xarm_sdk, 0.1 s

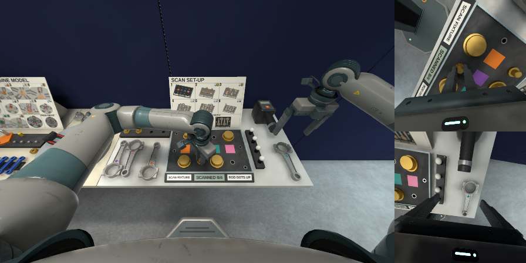R 505 -418 154, 0 0 -100, 0 -100 0, 128. L 435 -17 24, 0 0 -100, 77 64 0, 20. Base. Head 0 50. Camera 132 -2 603, 64 0 -77, 0 -100 0
right.set_servo_cartesian([504.8, -417.8, 153.8, -179.9, 0.1, 0.0])
right.set_gripper_position(850)
left.set_servo_cartesian([435.1, -16.7, 24.1, 179.9, 0.0, 129.9])
left.set_gripper_position(131)
base.move(0.0, 0.0, 0.0)
head.move(0.1, 49.9)

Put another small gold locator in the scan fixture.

right.set_servo_cartesian([504.8, -417.9, 153.8, -179.9, 0.1, 0.0])
left.set_servo_cartesian([435.0, -16.6, 23.3, 180.0, -0.1, 129.9])
left.set_gripper_position(233)
base.move(0.0, 0.1, 0.0)
head.move(-0.1, 49.9)
